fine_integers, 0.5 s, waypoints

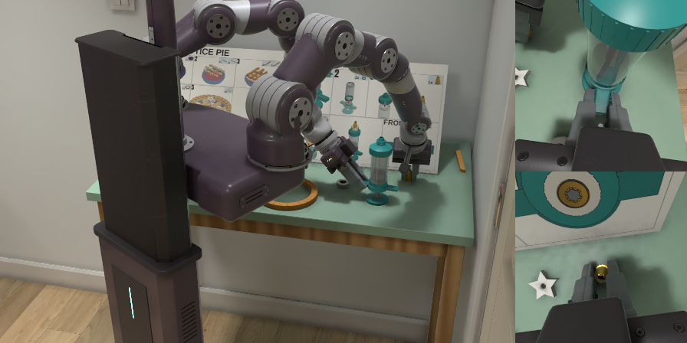R 597 -166 819, 35 22 -91, 54 -84 0, 17. L 437 -125 841, 26 -62 -74, -92 -38 0, 17. Base. Camera -810 -999 1679, 62 63 -47, 70 -71 -2
59658,-16595,81928,-28435,-8252,-6132,1660,43718,-12526,84122,21666,-14521,8428,1712,0,0,0

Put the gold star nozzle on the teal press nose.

59308,-16618,85389,-28210,-8307,-6040,1273,43690,-12515,84114,21662,-14515,8404,33,28,-10,2
